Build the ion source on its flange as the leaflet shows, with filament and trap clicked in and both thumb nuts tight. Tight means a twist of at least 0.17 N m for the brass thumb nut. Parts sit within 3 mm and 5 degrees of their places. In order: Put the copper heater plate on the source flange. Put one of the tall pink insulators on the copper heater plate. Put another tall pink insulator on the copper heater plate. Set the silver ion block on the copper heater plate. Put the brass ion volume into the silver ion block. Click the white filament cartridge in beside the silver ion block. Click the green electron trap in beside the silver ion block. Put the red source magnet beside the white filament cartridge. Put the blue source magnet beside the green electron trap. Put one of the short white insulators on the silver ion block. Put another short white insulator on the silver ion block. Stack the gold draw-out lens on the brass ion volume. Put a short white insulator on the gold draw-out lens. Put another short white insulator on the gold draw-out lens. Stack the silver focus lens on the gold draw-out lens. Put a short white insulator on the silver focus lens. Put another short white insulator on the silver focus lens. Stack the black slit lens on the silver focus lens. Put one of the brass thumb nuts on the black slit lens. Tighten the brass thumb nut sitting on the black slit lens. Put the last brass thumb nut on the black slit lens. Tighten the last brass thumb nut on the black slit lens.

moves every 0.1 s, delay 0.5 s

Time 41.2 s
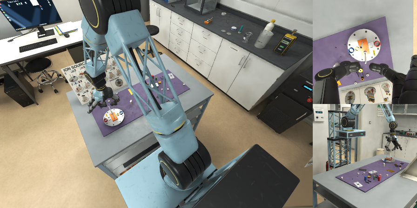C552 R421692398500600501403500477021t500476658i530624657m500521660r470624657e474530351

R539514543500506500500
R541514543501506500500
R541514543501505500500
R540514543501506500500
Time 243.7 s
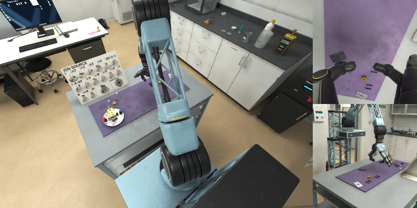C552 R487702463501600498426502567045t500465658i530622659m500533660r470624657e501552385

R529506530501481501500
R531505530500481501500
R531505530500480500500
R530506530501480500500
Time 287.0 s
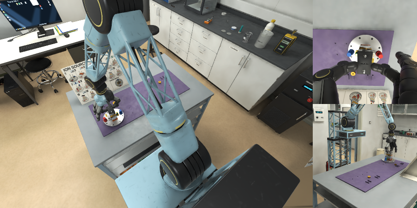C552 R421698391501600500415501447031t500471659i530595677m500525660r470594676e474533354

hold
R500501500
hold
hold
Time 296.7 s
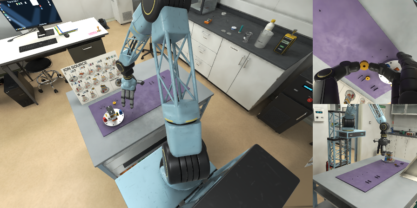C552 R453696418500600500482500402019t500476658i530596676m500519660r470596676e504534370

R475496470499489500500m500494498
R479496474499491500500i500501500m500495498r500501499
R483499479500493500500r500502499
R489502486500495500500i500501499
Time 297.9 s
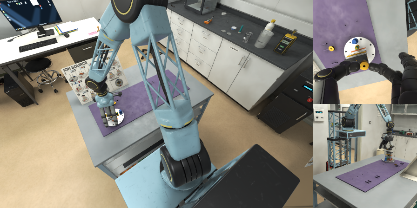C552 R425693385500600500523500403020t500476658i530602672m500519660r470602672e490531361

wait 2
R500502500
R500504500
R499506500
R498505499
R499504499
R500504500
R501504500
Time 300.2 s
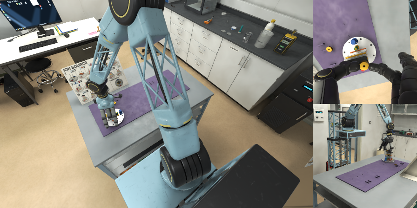C552 R425697385500600500522500403019t500476658i530601673m500519660r470601672e488533363

R500500501500559500500t500504499i500497502r500497502
R500500501501559500500i500495502m500493497r500495503
R500500501501559500500t500505498i500494503m500492496r500494503
R501500501500559500500
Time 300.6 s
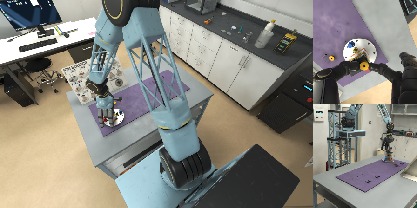C552 R425697386500600500474500403020t500476658i530605672m500519660r470604672e483532358

R501500501500559500500i500496502r500496502
R501499500500558499500
R501499499500558499500e477500477
R500500499500556500500t500503499m500494498
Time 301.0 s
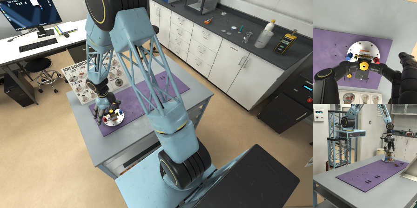C552 R424697386499600500411500454019t500476658i530599674m500518660r470599674e474530350

R500500499500539500500t500501499m500498499
R500500499500518500500t500500499i500501500m500501500r500501500
Rt500499500
hold
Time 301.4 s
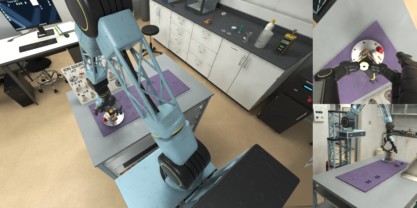C552 R425697386500600500406500534019t500476658i530596676m500518660r470596676e466529342

Rt500499500m500501500
Rt500497500m500502500
R500500500m500503500
Rm500502500
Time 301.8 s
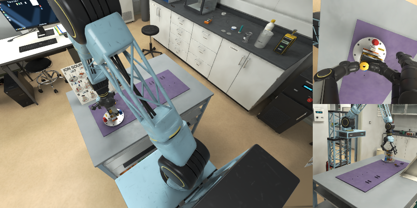C552 R425697386500600500425500566022t500475658i530597676m500520660r470597676e463529339

R501500500t500500499i500510494m500502500r500510494
R501500500500490500500t500502500i500516491r500515491
R500500500500468500500i500520487r500516490
R500500500500449500500i500516489r500516489
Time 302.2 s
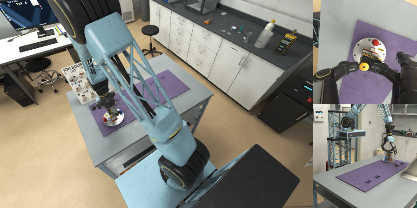C552 R425697386500600500424500565026t500472658i530597676m500522660r470597676e463529339

R500500500500442500500i500512491r500514490
R500500500500441500500i500507494
R499500499500441500500i500503497r500505496
R499500499500441500500i500503498r500502498
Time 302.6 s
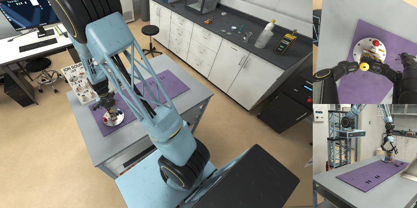C552 R425697386500600500414500550027t500473658i530612667m500524660r470610668e465529341

R500500499499442500500i500505496r500501499
R500500499499442500500i500503497
R500500500500442501500r500503497e520504519
R500500499500442501500
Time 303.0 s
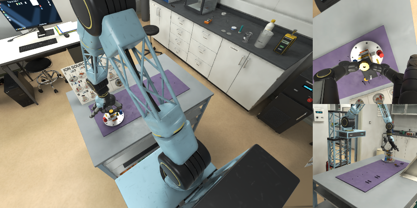C552 R425697386500600500405500470027t500474658i530621660m500524660r470623658e472530348

R501499499500443500500
R501500500500452500500m500497500r500502498
R500500500499471500500m500499499
Rt500503499i500497502m500496498r500501499
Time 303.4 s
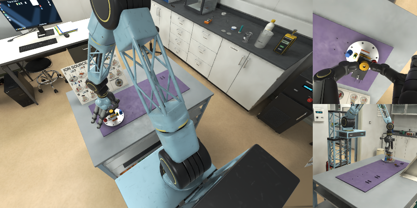C552 R425697385500600500458500409027t500474658i530625657m500524660r470622659e481531356

R500500500500500500500t500501500i500500501m500499500r500503497
R500500500500511500500t500504500i500501499m500497501
R500500500500530500500t500501499i500501499m500499500
R499500500500548500500t500503498i500496504m500495497r500501499
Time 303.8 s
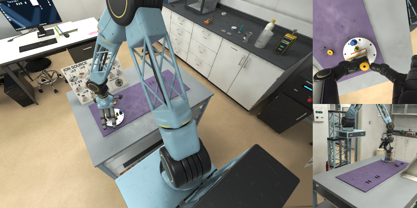C552 R425697385500600500522500402025t500474658i530625657m500522660r470621660e488533363

R500500500501557500500t500505497i500493506m500492495r500497503
R500499501501559500500i500492506m500492496r500493505
R501499501500559500500t500506498i500492506m500492497r500492506
R500499501500559500500i500492506r500492506
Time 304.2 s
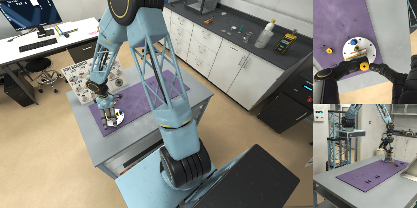C552 R425697385500600499506499400022t500476658i530624657m500521660r470621661e486533361

R501499500500558500500t500506498i500492505r500492505e478496477
R501499500500558500500i500492505m500491497r500495504
R501499500500558499500i500492505
R500499500500559499500i500492505r500496502
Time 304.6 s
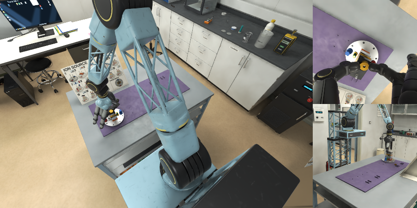C552 R425697386500600500424500435019t500476657i530615665m500519659r470613667e478530354

R500500499500559499500i500492505m500492496r500498501
R500500499501552500500t500504498i500496502m500495498r500501500
R500500499501531500500t500501500i500503498m500499500
R500499499500504500500t500499500i500506497m500501500r500502499
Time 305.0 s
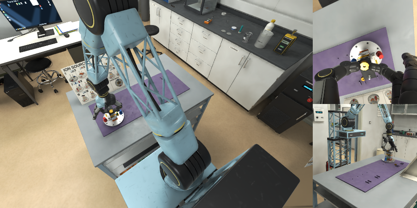C552 R425697386500600500400500502019t500477658i530606671m500519660r470607671e470529345

R499500499500473500500i500505497
R499500499500451500500t500499499m500501499
R499500499500441500500m500501500
R499500500500440500500t500497500m500503500
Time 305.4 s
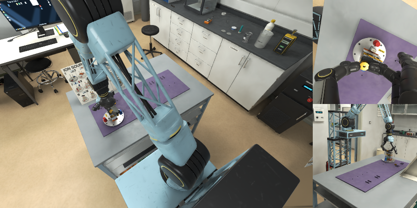C552 R425697386500600500424500565020t500476658i530600674m500519660r470607671e463529339

R500500501500441500500m500502500
R500500500500442500500t500498500
R500500499500442500500t500499500i500505497m500501500r500504497
R500500499499441500500t500501500i500512492r500509494e518504519
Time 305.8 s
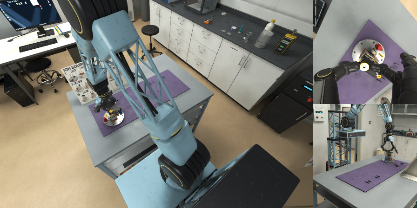C552 R425697386500600500401500516023t500475658i530605671m500521660r470607671e468529344

R500500499499441500500i500514491m500501500r500509493
R501500499500442500500i500512491r500510492
R501500499500443500500i500508494r500509492
R501500500500449500500t500502500i500504496m500498500r500508493
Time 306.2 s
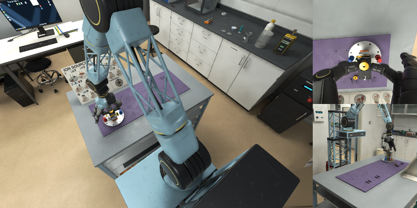C552 R424697386500600500422500438027t500472658i530606671m500523660r470608670e476530352

R500500500500467501500t500501500m500499500r500505496
R500500500500486501500t500502499i500503497m500497499r500501500
R500500499500499500500t500504499i500500499m500494498r500493506
R500500500500508500500t500503500i500505496m500497500r500499500
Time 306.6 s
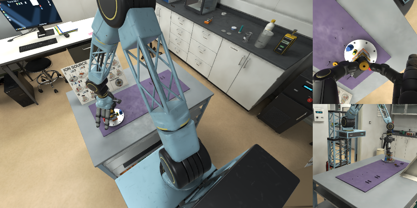C552 R425697385500600500493500400027t500473658i530620661m500524660r470620661e484532359

R500500500500526500500t500501500m500500501r500502498
R500499500500545500500t500501499i500504496m500497499r500501500
R499500501500556500500t500504498i500497502m500493497r500494505
R499500501500559500500i500493506m500492496
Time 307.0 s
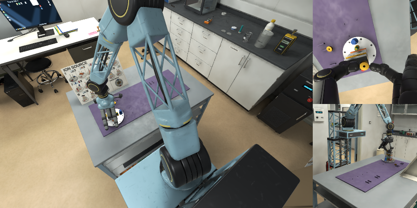C552 R425697385500600500523500403022t500475657i530619662m500520659r470623659e487533363

R500500501500559500500t500507498i500494505m500492497r500492506
R500500501500559500500i500496503m500492497r500492506
R500500501500558500500i500496503r500492505
R501499500500558500500i500497502r500492505
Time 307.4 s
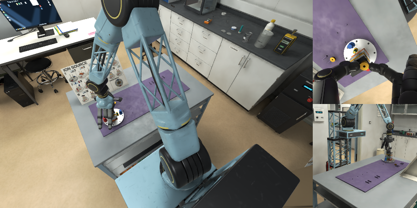C552 R425697386500600500470500405020t500476657i530618663m500519659r470621660e482531358

R500500500500558499500i500497502r500492505
R500500500500559499500r500492505
R500500500500559500500t500505498r500492505
R500500500500555500500t500504499m500494498r500495503e480500478
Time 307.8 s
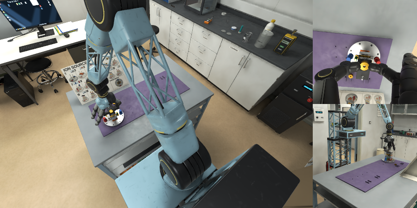C552 R425697386499600500409499458018t500477658i530611668m500519659r470611668e474530350

R500500500500535500500t500501499m500498499r500501499
R500500499500514499500t500499500m500500499r500505497
Rm500501500
Rt500499500
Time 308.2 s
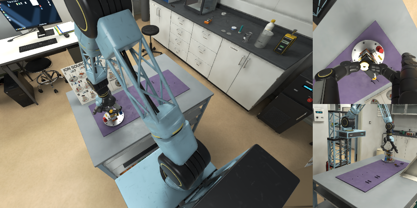C552 R425697386500600500408500539018t500477658i530608670m500519659r470601673e467529342

Rm500501500
R500500500t500497500m500503500
R501500501
R500500501500488500500
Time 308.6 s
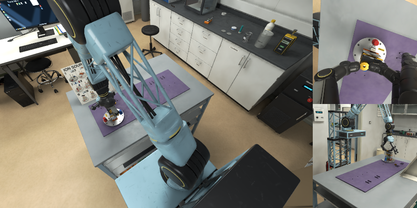C552 R425697386500600499425500566021t500476658i530608670m500520660r470603672e463529338

R500500500500466500500t500500499i500506496r500508495
R500500500500448500500t500501500i500509493m500501500r500514491
R500500500500441501500r500515489
R499500499500441501500i500509493r500511491
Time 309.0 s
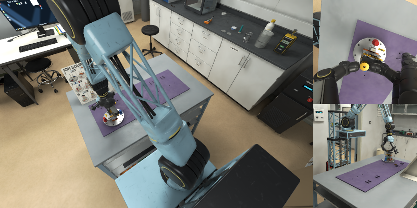C552 R425697386500600500424500565026t500473658i530608670m500523660r470604672e463529338

R499500499500441500500i500509493r500507494
R500500499500441500500
R500500500500442500500i500503497r500503498
R500500499499442500500
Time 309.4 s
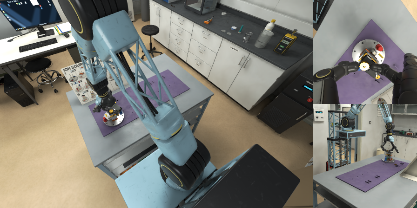C552 R425697386500600500400500510027t500474658i530615665m500524660r470617664e469529344

R500500499499442500500i500503497
R500500499500442500500
R501500499500443501500
R501500499500453501500i500503497m500497501
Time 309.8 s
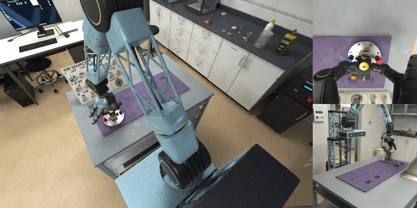C552 R425697386500600500426500433027t500474658i530622659m500524660r470624657e477530352

R501500500499474500500m500495501
R500500500500492500500t500501500m500499500
Rt500505499i500502498m500496498r500498502
R499500500500512500500t500503500i500504497m500498500r500500499
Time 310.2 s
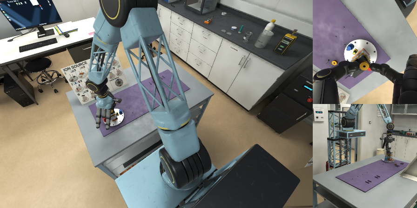C552 R425697385500600500499500400027t500474658i530622660m500524660r470625657e485532360

R500499501500533500500t500500499m500499500
R500499501500550500500t500502498i500502498m500496498r500499500e480493480
R499499500500557500500t500504498i500496504m500492496r500497502
R499500501500558500500t500505498i500493506m500490495r500495504
